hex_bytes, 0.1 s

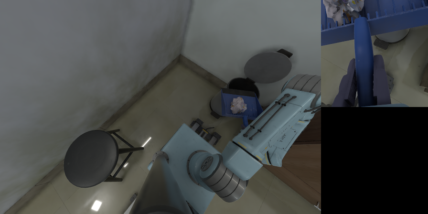R 544 670 126, 11 57 81, 99 1 -14, 21. Camera 1096, 0 93 36, 100 0 0

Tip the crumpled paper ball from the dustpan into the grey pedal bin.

7CA8967BC76D7CB86CFFF
